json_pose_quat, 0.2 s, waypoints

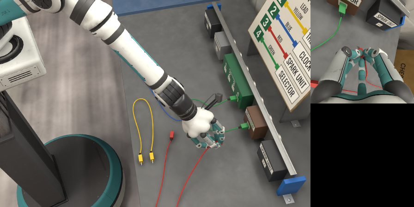R 575 -530 113, 43 -42 -80, -77 -64 -7, 12, tips 0 -13 145, 12 -4 146, 10 11 145, -10 11 145, -12 -4 146. Base. Camera 231 -938 1016, 21 56 -80, 90 -43 -7
{"arm": {"position": [0.575, -0.530, 0.113], "rotation": [0.102, 0.854, -0.413, 0.299], "gripper": 0.012, "thumb": [0.000, -0.013, 0.145], "index": [0.012, -0.004, 0.146], "middle": [0.010, 0.011, 0.145], "ring": [-0.010, 0.011, 0.145], "little": [-0.012, -0.004, 0.146]}, "base": [0.000, 0.000, 0.000]}

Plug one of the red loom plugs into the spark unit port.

{"arm": {"position": [0.619, -0.596, 0.095], "rotation": [0.255, 0.752, -0.432, 0.427], "gripper": 0.000, "thumb": [0.000, -0.008, 0.142], "index": [0.001, 0.000, 0.140], "middle": [0.003, 0.004, 0.140], "ring": [-0.002, 0.003, 0.140], "little": [-0.002, -0.001, 0.139]}}
